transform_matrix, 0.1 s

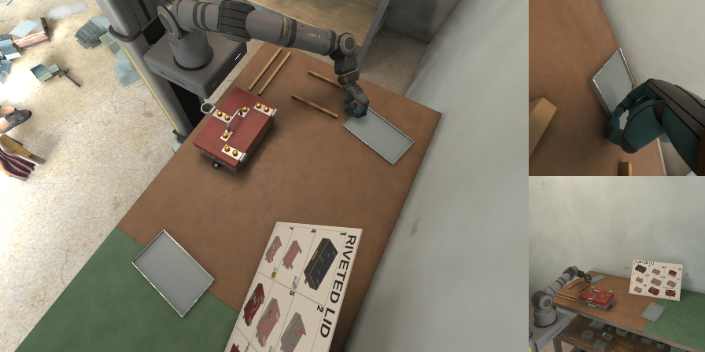R 675 58 1, 11 -38 -92, 95 -23 21, 0, tips 15 33 90, 16 45 91, 5 37 53. Base. Camera 677 -492 702, -19 29 -94, 85 52 -1
matrix: 0.291 0.950 0.113 0.675 0.895 -0.228 -0.384 0.058 -0.339 0.212 -0.916 0.001; gripper: 0.000; thumb: 0.015 0.033 0.090; index: 0.016 0.045 0.091; middle: 0.005 0.037 0.053
base: 0.000 0.000 0.000

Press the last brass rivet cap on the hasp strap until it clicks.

matrix: 0.288 0.951 0.114 0.675 0.896 -0.225 -0.383 0.065 -0.339 0.212 -0.917 0.000; thumb: 0.015 0.031 0.090; index: 0.016 0.046 0.091
